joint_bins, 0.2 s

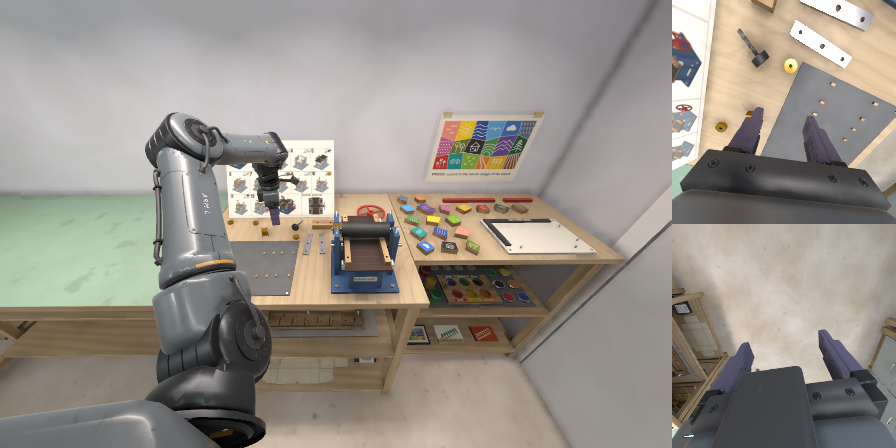R joints -18 139 35 110 -78 45 138, 420 -330 260, 0 0 -100, 0 -100 0, 94. L joints 29 129 -78 74 -58 44 -122, 33 817 112, 0 -1 -100, 10 -99 1, 56. Torso joints 558. Base. Head 83 36. Camera 171 87 603, 10 80 -59, 99 -12 0

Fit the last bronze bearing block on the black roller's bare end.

128 128 128 128 128 128 128 255 131 113 105 99 138 139 122 153 128 128 128 128 128 128
